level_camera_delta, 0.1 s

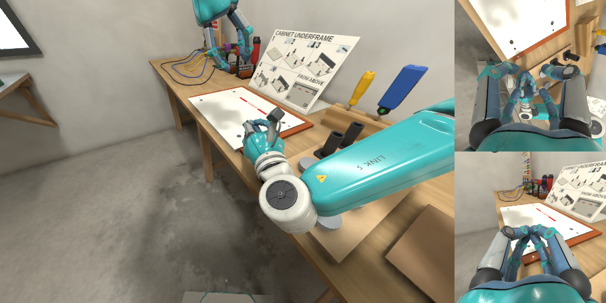R 66 208 325, -11 1 99, 70 71 7, 2, tips 0 -8 123, 7 0 123, 0 8 123, -7 0 124. L 15 73 389, 42 91 5, 55 -30 78, 51, tips 0 32 123, 32 0 123, 0 -32 123, -32 0 123. Base. Head 2 42. Camera 324, 0 67 74, 100 0 0

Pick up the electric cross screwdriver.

R500500499500500500498t500503499i494500497m500495497r506500497 L500499499500500500500t500500500i500500500m500500500r499500500 B526500505
